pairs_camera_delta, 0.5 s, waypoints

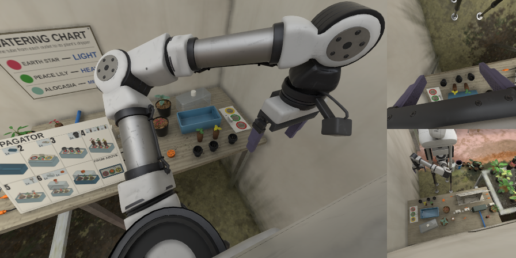R 193 25 364, 0 67 74, -93 27 -24, 110. Base. Camera 1467, 0 -67 -74

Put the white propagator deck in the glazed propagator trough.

position x=-1 y=-1 z=+2 rotation rx=-0.2 ry=+0.1 rz=-0.1 | base forward=+116 left=+40 turn_left=+0.0
